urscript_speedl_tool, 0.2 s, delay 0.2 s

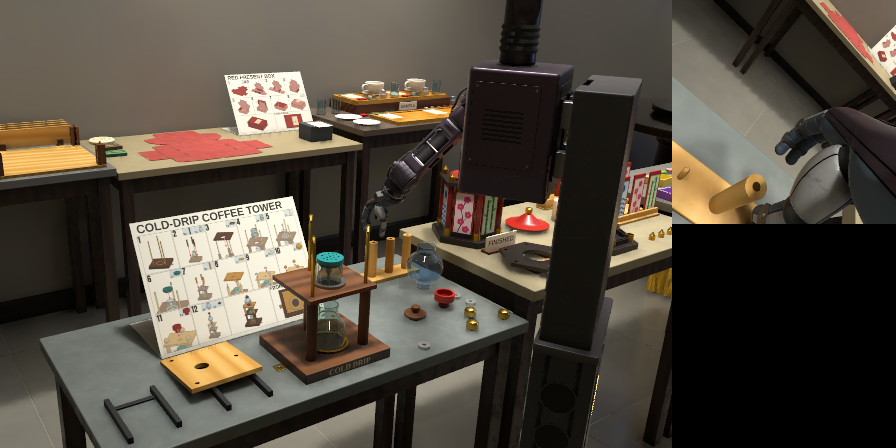R 126 629 1768, 1 100 0, -57 0 82, 47, tips 13 10 105, 20 69 105, 5 69 105, -8 34 55, -18 32 50. Base. Camera 777, 1 33 94, 100 -3 0

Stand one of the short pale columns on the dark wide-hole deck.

speedl(in_tool([0.009, 0.003, 0.132, 0.00, 0.00, 0.00]), a=5)
rq_move(138)
set_thumb([-0.001, 0.024, 0.000])
set_index([0.000, -0.026, 0.000])
set_middle([0.000, -0.027, 0.000])
set_ring([0.000, 0.000, 0.000])
set_little([0.000, 0.000, 0.000])
set_base([0.000, 0.000, 0.00])
